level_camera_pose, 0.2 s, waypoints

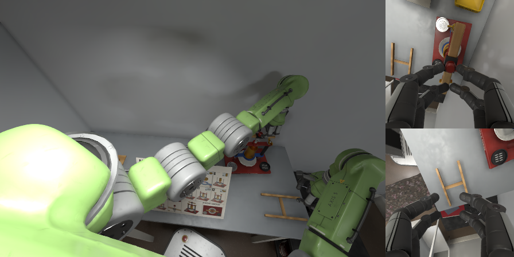R 436 616 172, 0 100 0, 39 0 92, 34, tips 18 -25 147, 18 25 147, -18 26 147, -18 -25 147. L 344 559 443, 0 100 0, -16 0 99, 19, tips 18 18 147, 18 -17 147, -18 -8 144, -18 8 144. Base. Head 28 50. Camera 854, 0 77 64, 100 0 0
R609654293500600500539500592034t500500500i500500500m500500500r500500500 L586640361500600500484500599019t500500500i500500500m500500500r500500500 B500500500 E500500

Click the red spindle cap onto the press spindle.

Rt500501500 L585636361500600500484500599027t500505500i500494500m500492501r500508501 E499500
